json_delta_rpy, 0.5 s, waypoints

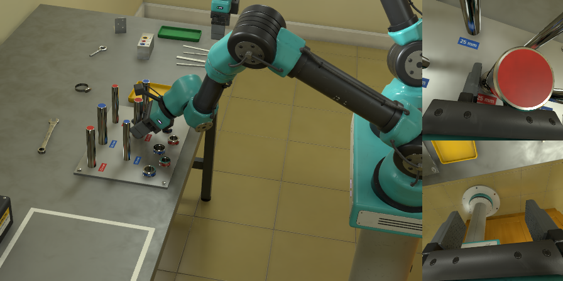R 582 -275 213, 0 0 -100, 0 -100 0, 94. L 752 40 29, 74 10 -66, 13 -99 0, 34. Camera 337 1630 1122, 11 -82 -57, -98 -17 6

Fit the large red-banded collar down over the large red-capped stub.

{"right": {"position": {"x": 0.1, "y": 0.1, "z": 0.0}}, "left": {"position": {"x": 0.2, "y": 0.2, "z": -4.2}, "rotation": {"roll": -0.2, "pitch": 0.5, "yaw": 0.5}, "grip": 0.49}}
